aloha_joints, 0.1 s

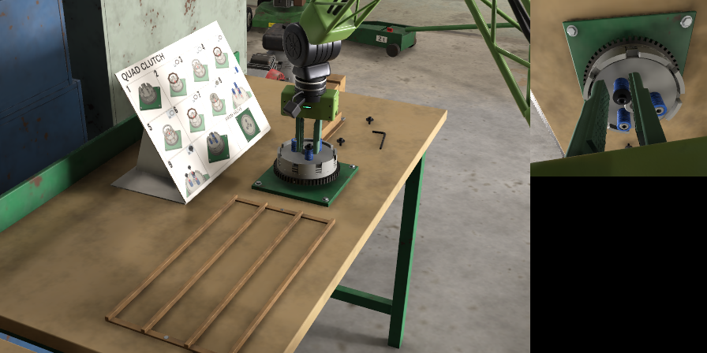R joints -2 40 97 0 43 -132, 885 26 88, 0 0 -100, 72 69 0, 24. Torso joints 578. Base. Camera -248 809 765, 76 -45 -47, -51 -86 1
[-0.031, 0.699, 1.698, -0.001, 0.743, -2.306, 0.23, 0.578, 0.000, 0.000, 0.000]

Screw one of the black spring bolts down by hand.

[-0.010, 0.709, 1.672, 0.005, 0.760, -2.330, 0.23, 0.578, 0.000, 0.000, 0.001]
